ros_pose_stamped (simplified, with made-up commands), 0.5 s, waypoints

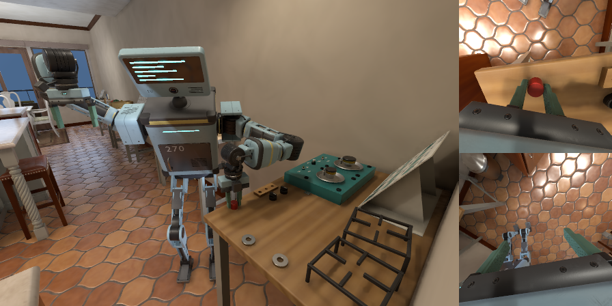R 374 -325 1196, 0 0 -100, 0 -100 0, 110. L 443 227 871, 0 0 -100, -27 96 0, 32. Base. Camera 1129 181 1343, -94 5 -35, 6 100 -2
right_pose: {position: {x: 0.3744, y: -0.3245, z: 1.1958}, orientation: {x: -1.000, y: 0.000, z: 0.000, w: 0.000}}
right_gripper: {position: 0.1100}
left_pose: {position: {x: 0.4427, y: 0.2271, z: 0.8708}, orientation: {x: 0.138, y: -0.990, z: -0.001, w: 0.002}}
left_gripper: {position: 0.0321}
base: {forward: 0.0000, left: 0.0000, turn_left: 0.000}

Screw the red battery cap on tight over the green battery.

right_pose: {position: {x: 0.3745, y: -0.3242, z: 1.1953}, orientation: {x: -1.000, y: 0.000, z: 0.000, w: 0.000}}
left_pose: {position: {x: 0.4380, y: 0.2323, z: 0.8908}, orientation: {x: 0.164, y: -0.986, z: -0.001, w: 0.002}}
left_gripper: {position: 0.0003}
base: {forward: 0.0002, left: 0.0001, turn_left: 0.000}
